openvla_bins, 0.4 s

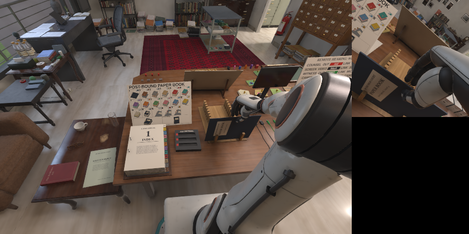R 338 -2 811, -3 57 82, -16 -81 56, 21, tips 22 45 177, 30 88 178, 6 88 178, -17 88 173, -39 91 155. Base. Camera 802, 0 -68 -73

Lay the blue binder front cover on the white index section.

128 128 128 128 128 128 22 128 132 128 128 123 128 128 124 128 128 123 128 128 123 128 128 128 128
